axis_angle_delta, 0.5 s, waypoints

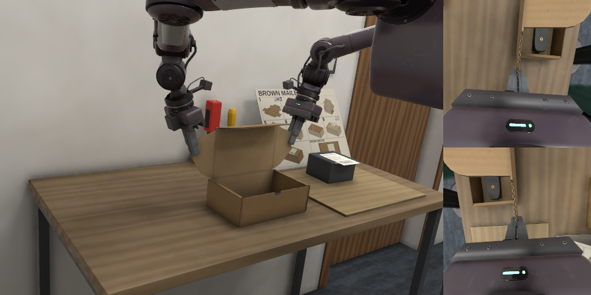R 581 -176 166, -4 36 -93, 100 2 -3, 2. L 574 166 166, -2 -37 -93, -100 -1 3, 2. Base. Camera -344 747 487, 78 -57 -27, -56 -82 10

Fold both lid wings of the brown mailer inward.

right position: -1.3 0.1 0.0; rotation: -0.04 -0.16 -0.99 9.3; gripper: 0.0
left position: -1.3 -0.2 -0.1; rotation: 0.05 -0.15 0.99 9.4; gripper: 0.0
base: 0.0 0.0 0.0
